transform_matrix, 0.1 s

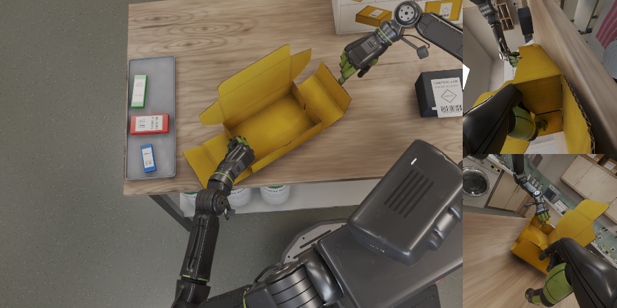R 471 -230 938, -1 33 -94, -3 94 33, 39, tips 15 9 124, 15 84 126, 6 43 74, -10 40 66, -21 39 60. L 479 141 906, 86 -19 -47, 14 98 -14, 0, tips 13 -37 124, 17 -51 125, 6 -44 64, -10 -43 57, -22 -42 52. Base. Camera 9 262 2179, 33 -7 -94, -47 -88 -10
right matrix: -0.999 -0.033 -0.013 0.471 -0.035 0.943 0.330 -0.230 0.002 0.330 -0.944 0.938; gripper: 0.039; thumb: 0.015 0.009 0.124; index: 0.015 0.084 0.126; middle: 0.006 0.043 0.074; ring: -0.010 0.040 0.066; little: -0.021 0.039 0.060
left matrix: -0.487 0.138 0.862 0.479 -0.059 0.980 -0.190 0.141 -0.871 -0.143 -0.469 0.906; gripper: 0.000; thumb: 0.013 -0.037 0.124; index: 0.017 -0.051 0.125; middle: 0.006 -0.044 0.064; ring: -0.010 -0.043 0.057; little: -0.022 -0.042 0.052
base: 0.000 0.000 0.000

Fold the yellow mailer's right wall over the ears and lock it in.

right matrix: -0.999 -0.028 -0.025 0.471 -0.036 0.900 0.435 -0.206 0.010 0.436 -0.900 0.952; gripper: 0.041; thumb: 0.015 0.010 0.124; index: 0.015 0.087 0.125
left matrix: -0.463 0.145 0.874 0.482 -0.048 0.981 -0.188 0.140 -0.885 -0.129 -0.447 0.896; thumb: 0.016 -0.045 0.122; index: 0.018 -0.044 0.123; little: -0.021 -0.041 0.051
